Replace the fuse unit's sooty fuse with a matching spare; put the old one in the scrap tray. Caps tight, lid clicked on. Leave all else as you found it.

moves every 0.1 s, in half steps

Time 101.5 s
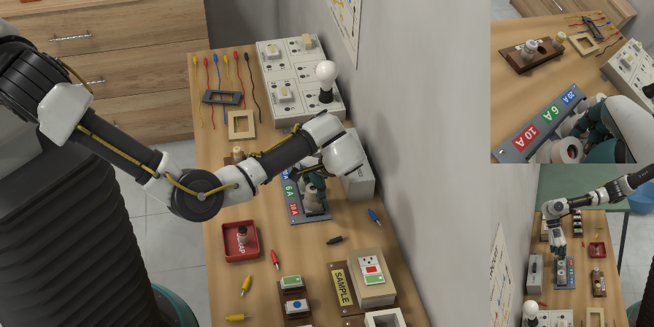C545 R523758481501600500462501593028t515517625i515576625m506543574r490540566l479539559e463700434

R494494502500426503500
R492492503498460501500
hold
R495496497498498501500
R495496497
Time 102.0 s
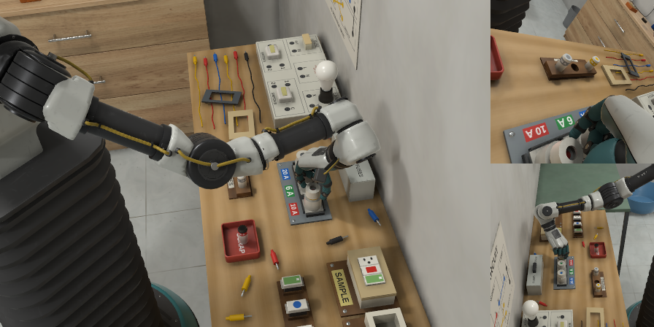C545 R523758481501600500428500569028t515517625i515576625m506543574r490540566l479539559e467696448

R496496501500500500500
hold
hold
R496496498500502500500t500505500i500496500
R496496498500504500500i500495500
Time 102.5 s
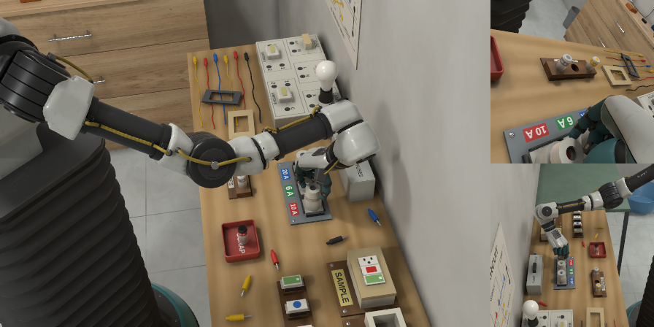C545 R523758481500600500428500569026t515518625i515575625m506543574r490540566l479539559e467696448

R496494498500506500500t500505500
R496494501500506500500t500505500i500495500
R497496500500506500500t500505500i500495500
R497496500500506500500t499500500i500499500
R497496500500514500500t500506498i501494498m500500499r500500499l500500499
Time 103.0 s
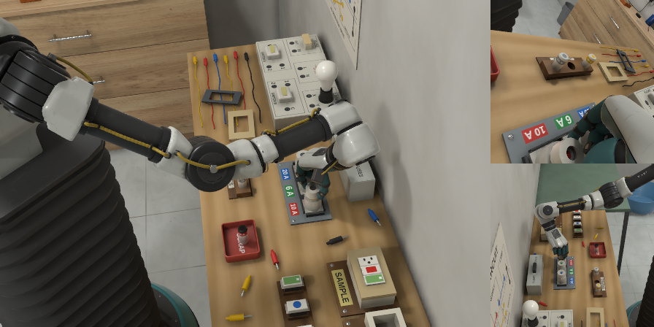C545 R523758481500600500431500573019t515524625i515571626m506543574r490540566l479539559e467696446

R497496500499528498500t501513497i502487497m500500497r500500497l500500497
R498498497499558498500t502518495i502484496l501500497
R498498497500584497500m500500497r500500497
R496496498502596499500i501484496m500500497r500500497l501501498
R496496498502596499500m500500497l500500498
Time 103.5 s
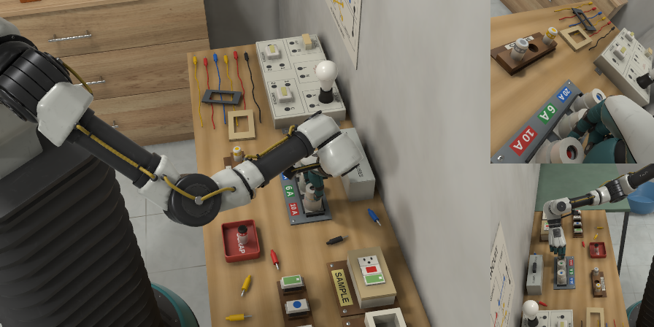C545 R523758481500600499479501598016t515526624i516570625m506544570r490540562l479540556e459701425

R497498500502590499500m500500497r500500497l500500498
R496496501502586499500m500500497l500500498
R496496501502582499500i502483495m500500497r500501497l500501498
R498496501502584499500
R498496501500586500500t503515496m500501497r500501498l500501498
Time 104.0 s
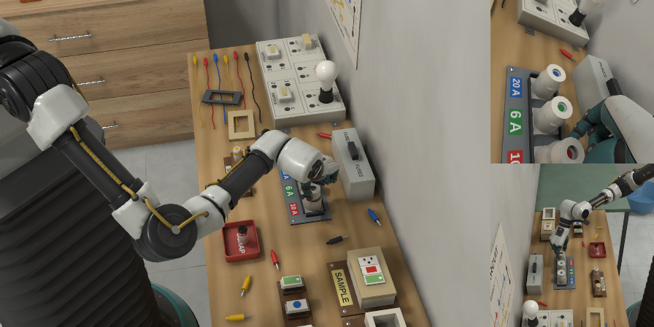C545 R522758481500600500553500585016t514526624i515569625m506544565r490541558l479540553e448705411

R498496501499586498500
R498496501499596498500
R498496501499604498500r499501499l500501499
R498496501499612498500
R498496501497614500500
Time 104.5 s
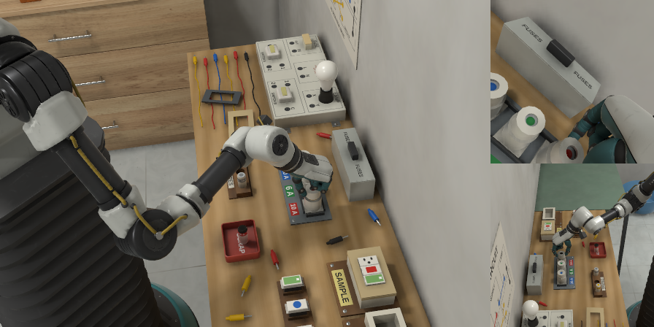C545 R522758481500600501599500515016t515526624i515569625m506545563r490542556l478542551e436719426

R498496501497616500500
R498496501497616500500
R497496500497616500500
R497496500496616501500
R498496501497618502500
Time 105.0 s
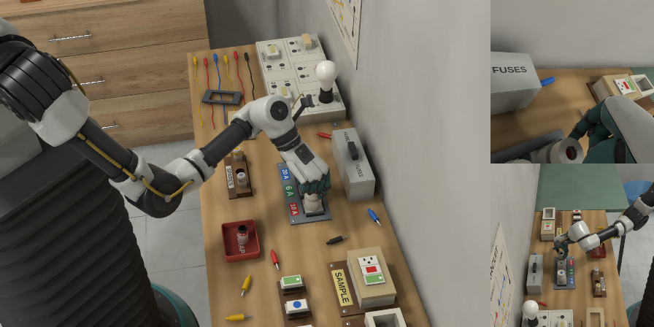C545 R522759481500600501565501424017t516525624i515569625m506545563r490542556l478542551e438720456

R498496501498614501500
R497496500500606500500
R497494500498594501500
R496494498498562501500
R496494498498526501500
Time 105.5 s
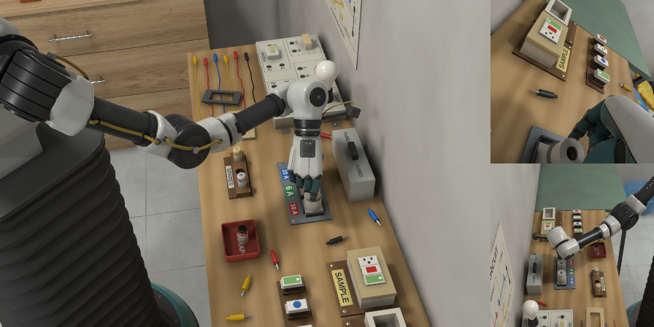C545 R523759481500600500488500401017t515525624i515569625m506545563r490542556l478542551e453705473

hold
Rt504517496i502485497r500501499
hold
R497494500499498498500t502510498i501492498
R497496500499492498500t499501499i500499499r500499501
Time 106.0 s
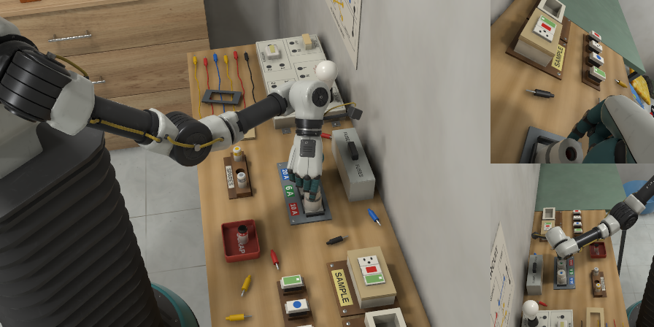C545 R522759481500600500484500401017t516524624i516568625m506545563r490543556l478542550e453705473

R497496500502474499500t499499500i500502500
R497496500502442499500t499497500i500504500
R497496500500414500500t499496500i500504500
R496498501500400500500
R497496500500396500500t500497500m500499503r500499502l500499502
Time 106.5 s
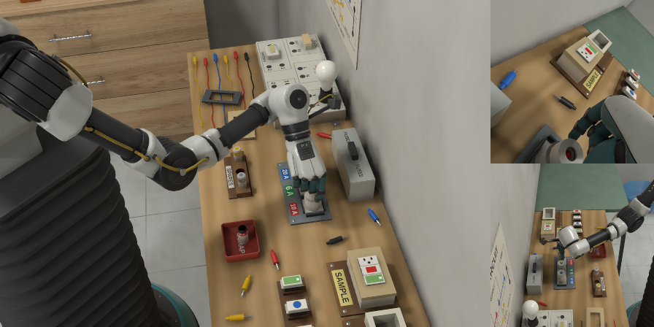C545 R522759481500600500538500407025t515520624i515573625m506545563r490542556l478542551e443715463

R497496500499394498500i500501500m500500506l501498505
R497496500499392498500i500501500m500500506r500499506l500499504
R497498500500394500500i500502500m500500506r500499504l501498503
R498498501500394500500m500499505l501498503
R498496501503392500500r500500502l501499503
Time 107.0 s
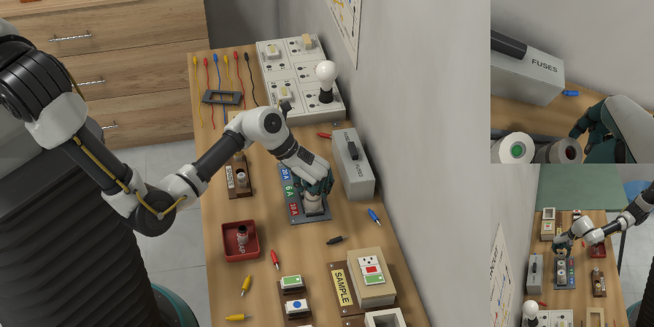C545 R522759481500600499597500477027t515518624i515576625m506544572r490540562l479539556e434722439

R498496501503392500500m500500502r500500502
R498496501501392502500r500500502
R498498501501396502500r500500502l500500501
R498496501503404500500r500500502l500500501
R500496500503410500500l500500501
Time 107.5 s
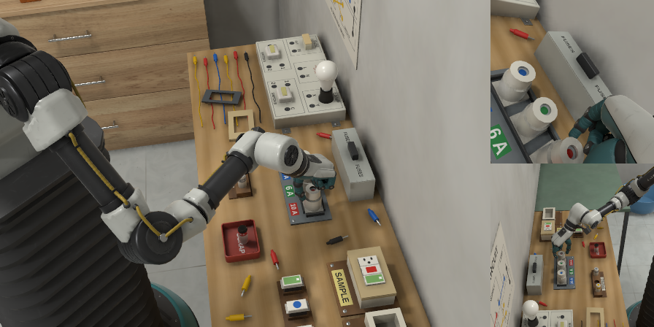C545 R522759481501600499577500564027t515518624i515576625m506544574r490540565l479539559e442711414

R500496500501414502500
R500496500501418502500
R500496500501418502500
R502496499501418502500
R501496502500416503500
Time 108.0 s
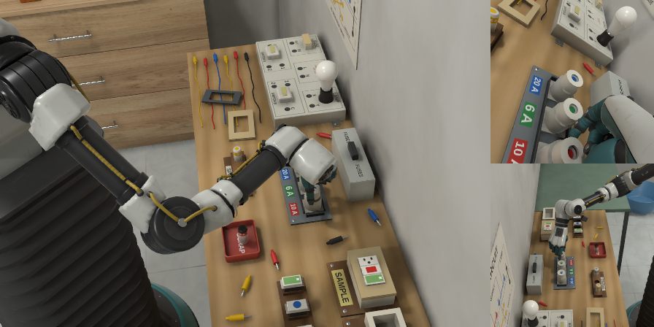C545 R522759481501600499513501599027t515518624i515576625m506544574r490540566l479539559e454702415

R500496503500408503500
R498496504500402503500
R497494502501404502500
R497494502500410503500
R496494501498440501500
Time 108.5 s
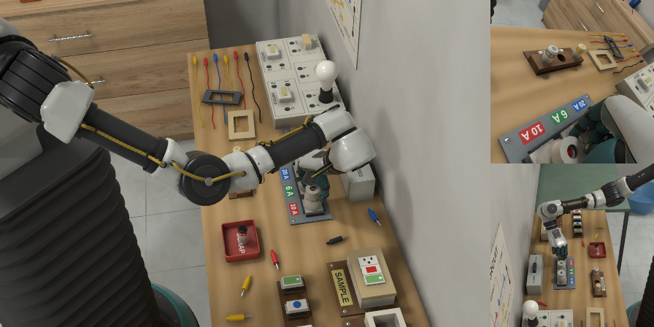C545 R523759481501600501436500577027t515518624i515576625m506544574r490540566l479539559e466698443

R492492503
R493494498498494501500
hold
hold
hold
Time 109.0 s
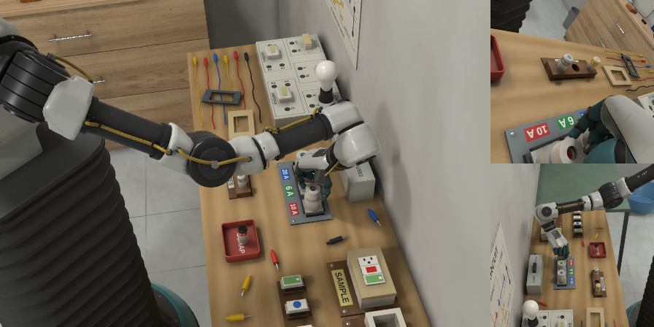C545 R523759481500600500427500569027t515518624i515576625m506544574r490540566l479539559e468695448

R496496501499502498500t500505500i500496500
R494496499499504498500
R496496498500506500500i500496500
R496496498500506500500t500504500i500496500
R497496500500506500500
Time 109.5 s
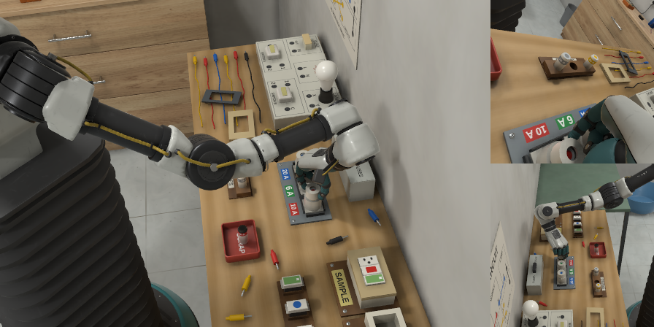C545 R523759481500600500430500571019t515523624i515571625m506544574r490540566l479539559e467696447

R496496501500506500500t500504500i500496500
R496496501500514500500i500498500
R497496500500528500500t501509498i501491498m500500498r500501498l500501498
R498498497499558498500t501516496i501486496m500500497r500500497l501500497
R498498497500584497500t502517495i502485496m500500497r500500497l501501497
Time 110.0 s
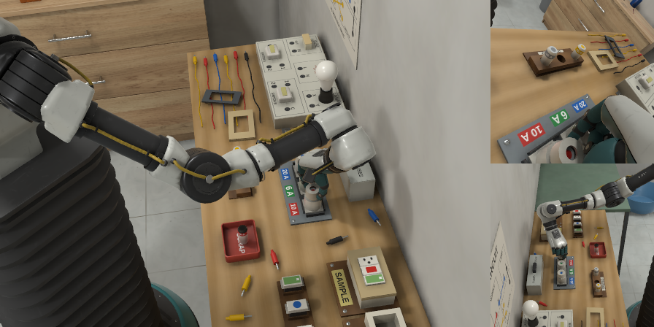C545 R523759481500600499448501585016t515525624i516569625m506544572r490540564l479539558e464700438

R496496498502594499500t502517496i502483496m500500497r500500497l501501497
R496496498503596500500m500500497r500500497
R497496500502592499500m500500497r500500497l500500498
R496496501502586499500m500500497r500500497l500500498
R497496502502584499500
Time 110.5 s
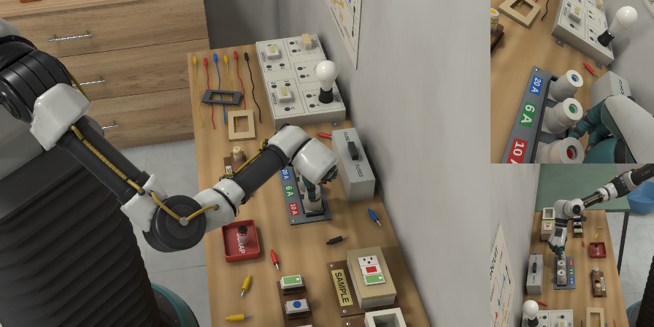C545 R522759481500600499526501597016t514526624i516570625m506544567r490540559l479540554e452702413

R497496502502582499500m500500497r500501498l500501498
R497496502500584497500
R498496501499588498500
R498496501499596498500m500501498r499501498l500501499
R498498501499604498500
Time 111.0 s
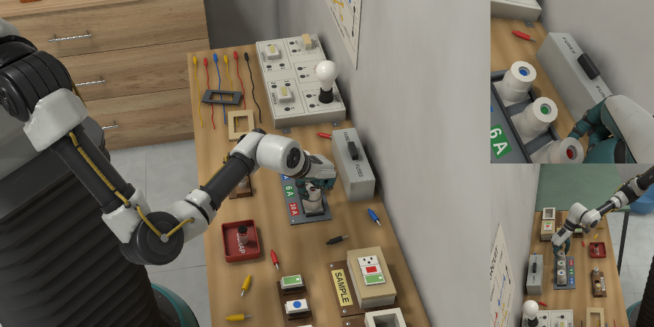C545 R522759481500600500585500552016t514526624i516570625m506544564r490541557l479541552e440713416

R498496501499612498500
R498496501497616500500t503516496r500502499
R498498501497618500500
R498496501497616500500
R498496501497614500500
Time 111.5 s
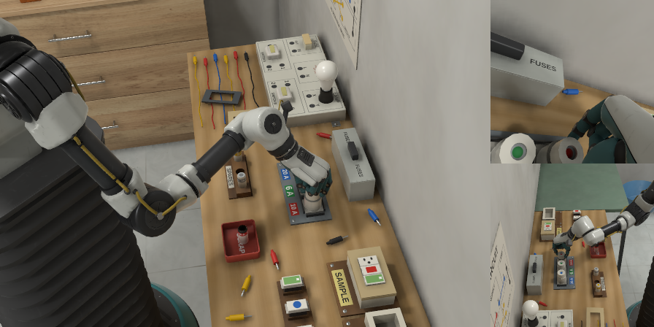C545 R522759481500600501594500465016t515526624i516569625m506545563r490543556l478542551e435722445

R498496501497616500500
R498496501498616501500
R500496500498614501500
R497496500498608501500
R497496500498598501500
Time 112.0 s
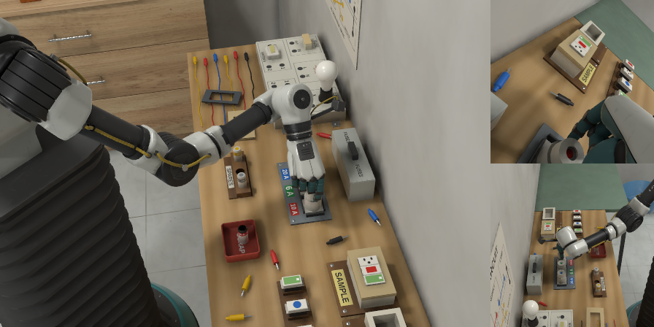C545 R522759481501600501511501401016t515526624i516569625m506545563r490543556l478542551e448711468

R497494500498562501500
R496494498498526501500
hold
hold
hold
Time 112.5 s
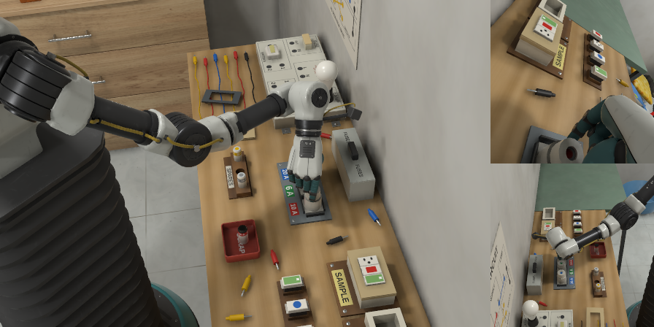C545 R522759481501600500484500401017t515525625i516569625m506545563r490543556l478542551e453705473

R497496500500494500500t502510498i501491498
R497496500500484500500t500501500i500499500
R497496500500454500500t500498500i500502500
R497496500500422500500t499496500i500504500
R497498500500400500500t499493500i500507500m500499502r500499502l500499501
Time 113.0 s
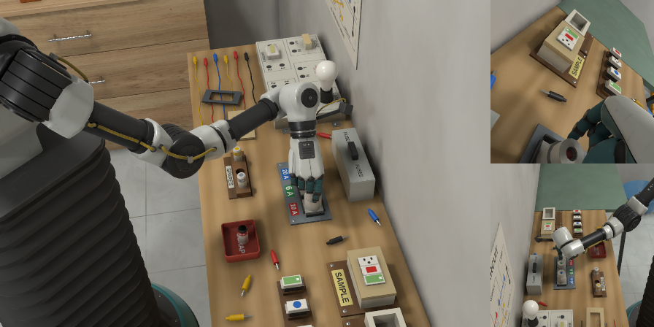C545 R523759481500600500514500401021t515522625i516571626m506545563r490543556l478542551e447711468

R497496500500390500500t499493499m500499506r500498504l501498503
R497496500499388498500t500497500i500502500m500498507r500497505l501497504
R497496500499388498500m500499507r500499506l500499505
R497498500500390500500m500500505
R498496501502388499500t500501500m500501504r500501503l501499502
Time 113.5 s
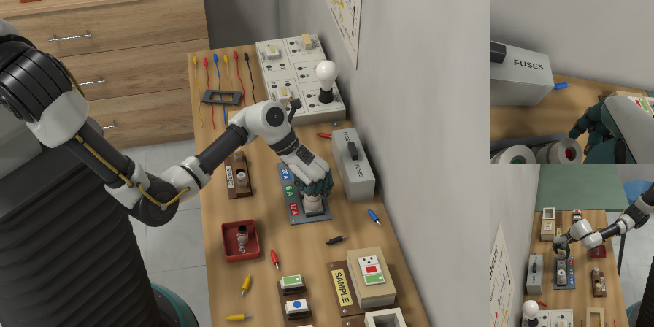C545 R522759481500600499590500457027t515517625i515576626m506543572r490541563l478539557e435722445

R498496501502388499500r500500502l501500502
R498496501501386502500r500500502
R498498501501390502500
R498496501503394500500r500499501l500500501
R498496501503402500500
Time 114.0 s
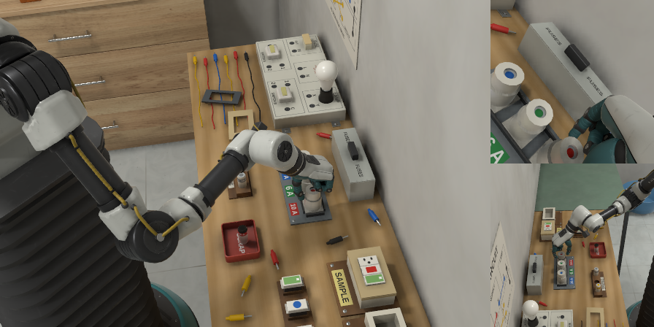C545 R522759481501600499586500551027t515518625i515576626m506543574r490541566l479539559e440714417

R500496500501412502500
R500498500501416502500
R501496502501416502500
R501496502501418502500
R501494502502416503500
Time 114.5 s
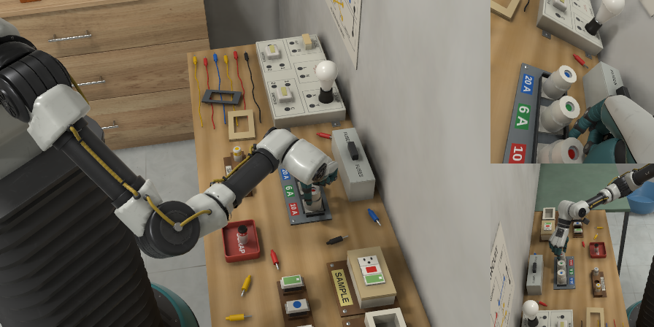C545 R522760481501600499526501597027t515518625i515576626m506543574r490540566l479539559e452703413

R500494500500412503500
R500494503500408503500
R500496503500410503500
R497494502501418502500
R494494502501448502500
